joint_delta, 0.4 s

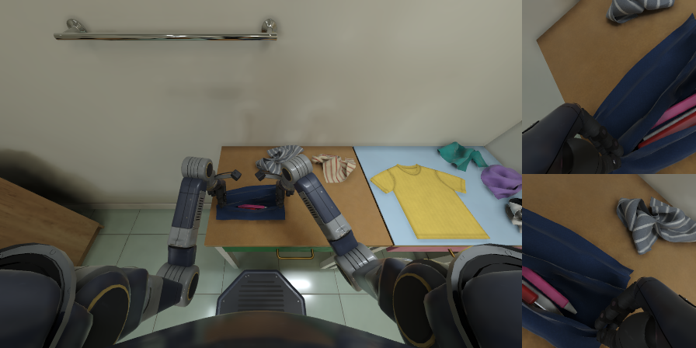R joints 17 22 -47 96 13 -101 32, 409 -76 821, -45 3 -89, 89 2 -45, 0, tips 15 40 125, 25 49 125, 6 50 126, -10 43 56, -22 42 51. L joints 3 14 -10 99 3 -103 9, 409 155 821, -45 -3 -89, -89 1 45, 0, tips 15 -39 125, 25 -48 125, 6 -51 126, -10 -43 56, -22 -42 51. Torso joints 596. Base. Head 0 54. Camera 106 0 1447, 58 0 -82, 0 -100 0

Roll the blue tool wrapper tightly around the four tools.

R493513506472513509498501t501512496i498495498m499495497r500500500l501499500 L499516501471504503500500t501486496i498505498m499506497r500500500l500500500 B500500500 E499500
